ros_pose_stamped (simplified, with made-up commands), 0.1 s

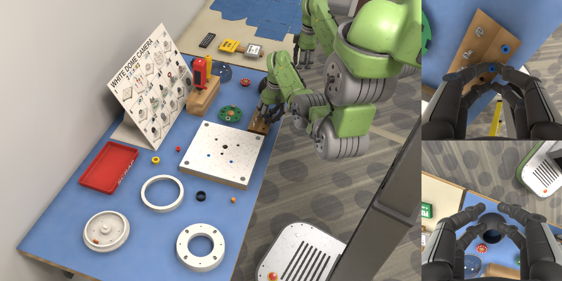R 404 -388 130, 0 1 -100, -64 77 1, 17, tips 18 -17 147, 18 17 146, -18 16 146, -18 -16 146. L 394 -132 32, 0 0 -100, -67 -74 0, 4, tips 18 10 146, 18 -10 147, -18 -7 146, -18 7 146. Base. Camera -27 900 1042, 38 -57 -72, -82 -57 2
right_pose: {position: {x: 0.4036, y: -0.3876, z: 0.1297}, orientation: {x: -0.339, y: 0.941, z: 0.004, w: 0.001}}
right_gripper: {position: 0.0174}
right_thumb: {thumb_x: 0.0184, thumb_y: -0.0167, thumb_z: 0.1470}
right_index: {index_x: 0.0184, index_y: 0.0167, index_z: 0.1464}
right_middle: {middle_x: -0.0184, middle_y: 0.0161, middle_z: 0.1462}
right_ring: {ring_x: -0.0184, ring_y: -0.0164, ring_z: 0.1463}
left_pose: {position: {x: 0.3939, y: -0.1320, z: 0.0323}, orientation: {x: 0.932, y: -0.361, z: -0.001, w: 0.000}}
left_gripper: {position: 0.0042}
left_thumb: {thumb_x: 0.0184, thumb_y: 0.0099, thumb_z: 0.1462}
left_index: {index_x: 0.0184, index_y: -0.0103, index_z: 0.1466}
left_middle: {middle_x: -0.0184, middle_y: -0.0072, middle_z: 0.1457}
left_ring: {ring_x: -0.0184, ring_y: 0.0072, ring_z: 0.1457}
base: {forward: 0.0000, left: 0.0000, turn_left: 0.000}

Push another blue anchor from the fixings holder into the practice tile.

right_gripper: {position: 0.0179}
right_index: {index_x: 0.0184, index_y: 0.0168, index_z: 0.1463}
right_middle: {middle_x: -0.0184, middle_y: 0.0156, middle_z: 0.1463}
right_ring: {ring_x: -0.0184, ring_y: -0.0162, ring_z: 0.1462}
left_pose: {position: {x: 0.3944, y: -0.1316, z: 0.0468}, orientation: {x: 0.932, y: -0.361, z: -0.001, w: 0.000}}
left_gripper: {position: 0.0000}
left_thumb: {thumb_x: 0.0184, thumb_y: 0.0079, thumb_z: 0.1454}
left_index: {index_x: 0.0184, index_y: -0.0058, index_z: 0.1449}
left_middle: {middle_x: -0.0184, middle_y: -0.0057, middle_z: 0.1448}
left_ring: {ring_x: -0.0184, ring_y: 0.0057, ring_z: 0.1448}
base: {forward: 0.0001, left: 0.0000, turn_left: 0.000}
